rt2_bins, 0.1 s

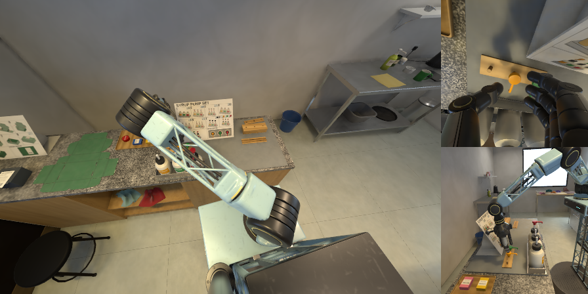R 726 331 105, -18 -7 -98, 11 -99 5, 45, tips 0 -35 176, 30 33 178, 0 33 178, -30 32 178. Base. Camera 10 185 940, 56 -15 -81, -26 -97 0

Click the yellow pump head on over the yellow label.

0 128 128 128 128 128 128 179 128 128 128 128 128 128 128 128 128 128 128 128 128 128 128
